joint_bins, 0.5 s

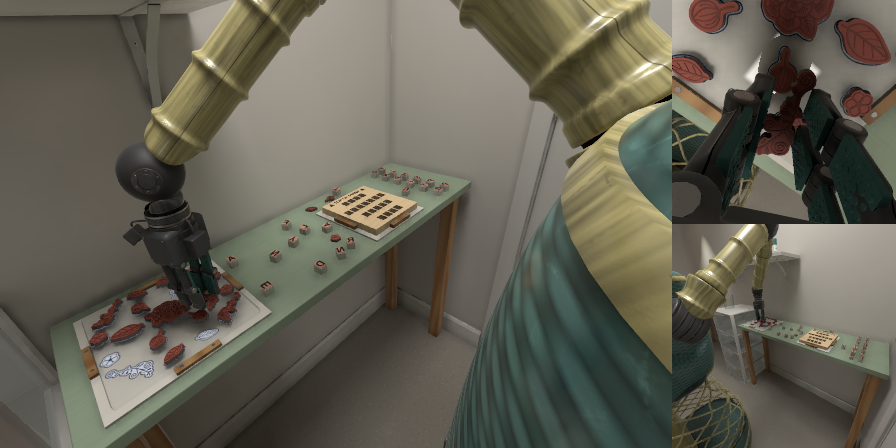R joints 134 7 42 108 -47 -48 39, 657 67 83, 2 1 -100, 42 -91 0, 26. Torso joints 502. Base. Camera 158 164 453, 64 -58 -51, -70 -71 -8

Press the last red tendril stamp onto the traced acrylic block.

110 109 153 108 117 117 83 1 129 128 128 128
